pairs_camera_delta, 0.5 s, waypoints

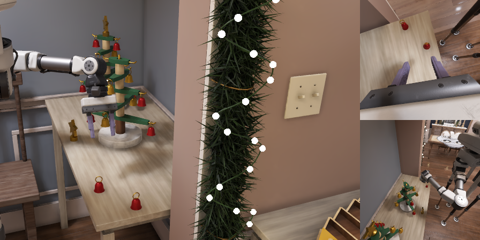R -255 44 1421, 13 99 -3, -93 11 -34, 56. Base. Camera 800, 4 -91 -41

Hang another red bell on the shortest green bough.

position x=-8 y=+121 z=-36 rotation rx=-2.6 ry=+7.0 rz=+2.5 | base forward=+0 left=+0 turn_left=+0.0
